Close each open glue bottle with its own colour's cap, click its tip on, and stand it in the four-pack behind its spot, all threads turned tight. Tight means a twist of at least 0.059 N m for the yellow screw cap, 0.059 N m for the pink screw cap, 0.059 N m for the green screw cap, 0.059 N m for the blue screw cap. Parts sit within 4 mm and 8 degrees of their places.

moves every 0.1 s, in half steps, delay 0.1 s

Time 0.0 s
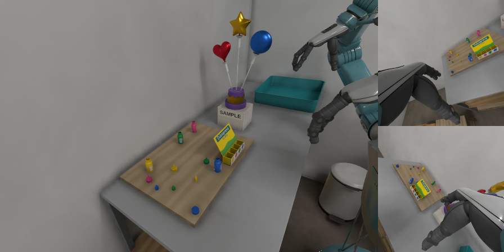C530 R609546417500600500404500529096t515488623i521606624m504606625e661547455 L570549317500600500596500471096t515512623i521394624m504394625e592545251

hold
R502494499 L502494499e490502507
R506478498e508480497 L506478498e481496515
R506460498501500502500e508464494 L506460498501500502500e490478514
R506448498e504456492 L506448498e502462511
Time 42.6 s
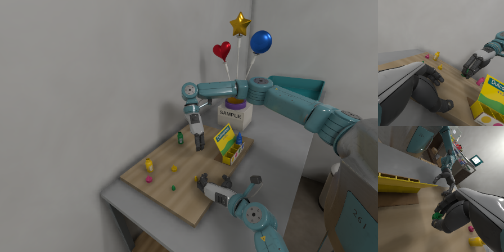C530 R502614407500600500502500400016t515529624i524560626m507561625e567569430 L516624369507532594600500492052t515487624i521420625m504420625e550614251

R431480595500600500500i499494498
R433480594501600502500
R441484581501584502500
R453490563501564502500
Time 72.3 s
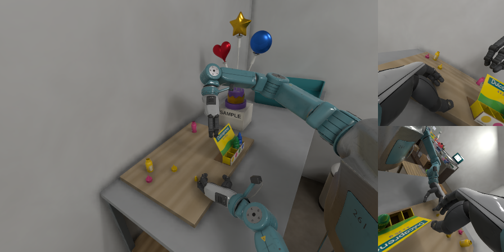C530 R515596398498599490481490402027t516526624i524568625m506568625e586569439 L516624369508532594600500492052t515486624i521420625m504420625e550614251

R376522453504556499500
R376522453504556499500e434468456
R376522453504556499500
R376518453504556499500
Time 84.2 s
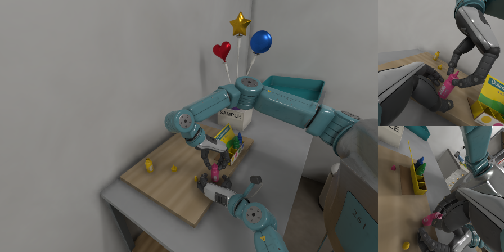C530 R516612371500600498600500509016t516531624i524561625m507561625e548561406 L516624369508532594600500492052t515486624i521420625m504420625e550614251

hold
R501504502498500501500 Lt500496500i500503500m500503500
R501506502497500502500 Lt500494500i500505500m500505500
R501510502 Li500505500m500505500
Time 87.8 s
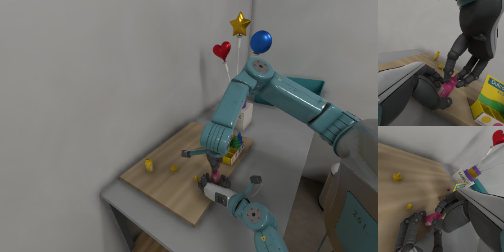C530 R516614371504600498514501599016t516530624i524561625m507561625e552545401 L516624369508532594600500492040t515481624i521426625m504426625e550614251

R500496500500434500500e522490526
R500498500500414500500
R500500500500402500500
R500500500500400500500
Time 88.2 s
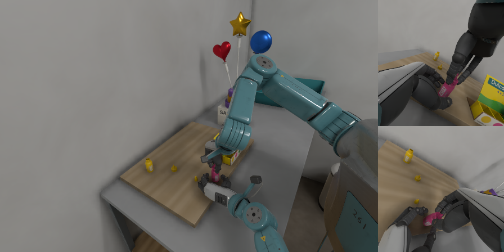C530 R516613371505600501462501593016t516531624i524561625m507561625e556544406 L516624369508532594600500492040t515481624i521426625m504426625e550614251

R500500500500402500500
R502500499500402500500
R500500500500400500500e563560583
R501500502500402500500
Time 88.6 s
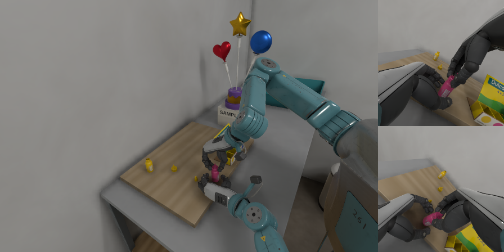C530 R516613371503600503410501543016t516531624i524561625m507561625e566550422 L516624369508532594600500492040t515481624i521426625m504426625e550614251

R501502502500416500500
R500504500500434500500
R500506500500462500500
R501510502
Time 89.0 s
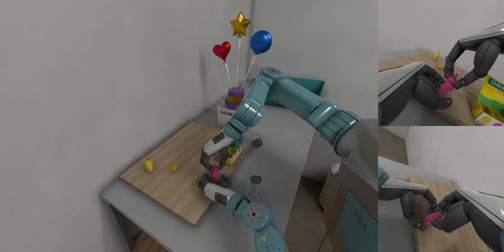C530 R516614371500600504401501489016t516531624i524561625m507561625e578561434 L516624369508532594600500492040t515481624i521426625m504426625e550614251

R500508500500512500500
R500504500499532498500
R500504500501552497500
R500506500502568499500e450458459
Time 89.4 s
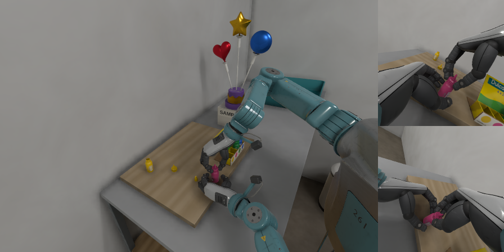C530 R516614371501600504400501501016t516531624i524561625m507561625e577562434 L516624369508532594600500492040t515481624i521426625m504426625e550614251

R500504500500566500500
R500504500500552500500
R501504502502532499500
R501504502502514499500
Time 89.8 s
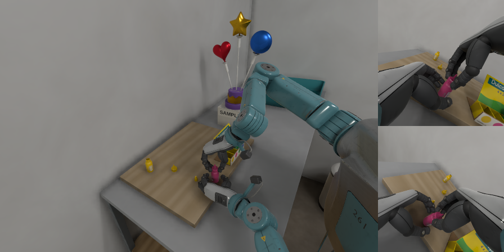C530 R516614371503600503409501541016t516531624i524561625m507561625e569555426 L516624369508532594600500492040t515481624i521426625m504426625e550614251

hold
hold
R500504500 Lt500495500i500504500m500505500
Li500505500
Lt500495500i500505500m500505500
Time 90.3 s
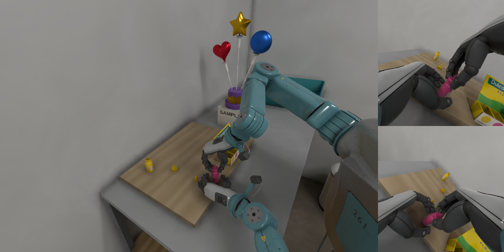C530 R516614371503600503410501543016t516531624i524561625m507561625e567554425 L516624369508532594600500492038t515480624i521427625m504427625e550614251

Lt500496500i500505500m500505500
Lt500496500i500505500m500505500
Lt500496500i500505500m500505500
Lt500495500i500505500m500505500
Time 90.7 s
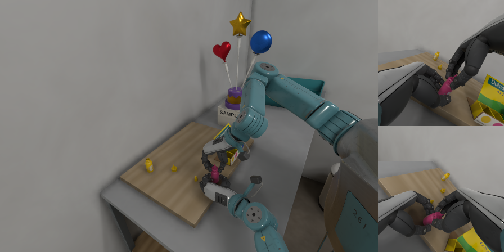C530 R516614371503600503410501543016t516531624i524561625m507561625e567554425 L516624369508532594600500492026t515474624i521433625m504434625e550614251

Lt500497499i500502499m500501499
Lt501487496i499508497m500504498
Rt502513496i499496499 Lt502478492i499513495m501507496
R501504502500510500500 Lt502475491i499516495m501508497
R501504502500530500500 Li499517495m501509497
R500504500502552499500 Lm500509497
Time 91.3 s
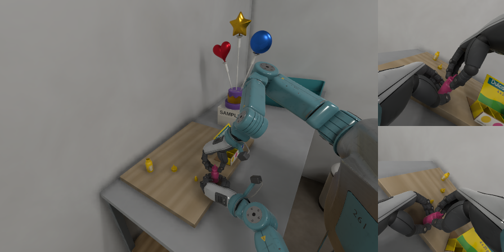C530 R516614371503600503411501546016t516531624i524561625m507561625e567554424 L516624369508532594600500492021t515471624i521435625m504436625e550614251

R500504500502574499500e452476443 Li499517494
R500504500500588500500 Lt503476492
R501504502500594500500e453484435
R501504502502594499500e462480437
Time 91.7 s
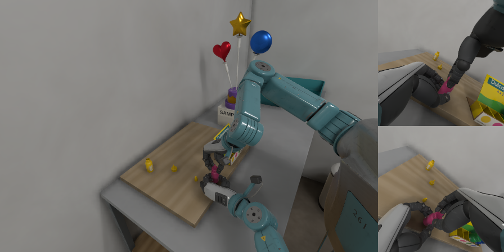C530 R516615371504600501442501582016t515531624i524561625m507562625e558550414 L516624369508532594600500492020t515471624i521435625m504436625e550614251

R501504502502590499500e471480443
R501504502502580499500
R500504500502564499500e484492465
R502502499502546499500e493484471
